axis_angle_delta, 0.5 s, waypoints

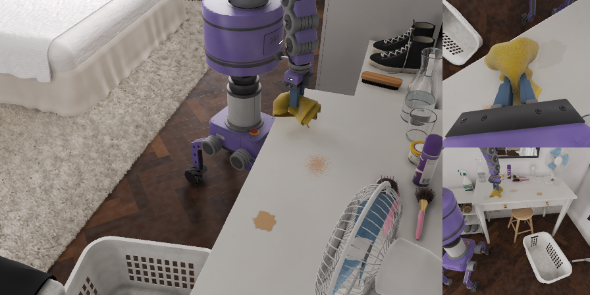R 451 -316 857, -1 0 -100, 1 100 0, 19. Base. Camera 1042 -1410 1678, -50 59 -64, 78 62 -4

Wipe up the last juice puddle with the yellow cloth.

position: 0.0 -0.1 -0.1; rotation: 0.17 0.08 0.98 0.6; gripper: 1.1
base: 0.1 -16.0 6.2
